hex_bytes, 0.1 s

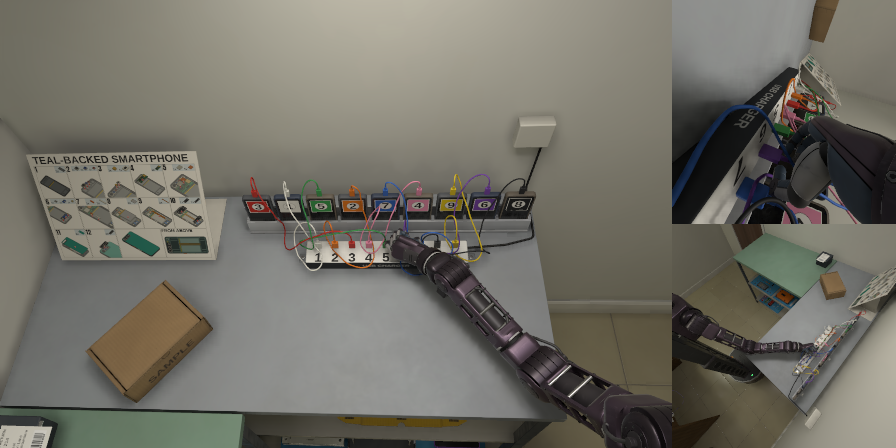R 69 1175 671, 2 47 88, -100 -5 5, 8, tips 15 25 90, 15 54 92, 5 36 62, -9 34 54, -19 34 47. Base. Camera 1240, -7 85 52, 100 8 0

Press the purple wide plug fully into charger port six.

7F38067FA800800800E97800800800800800800800800800800800800800800800800800800
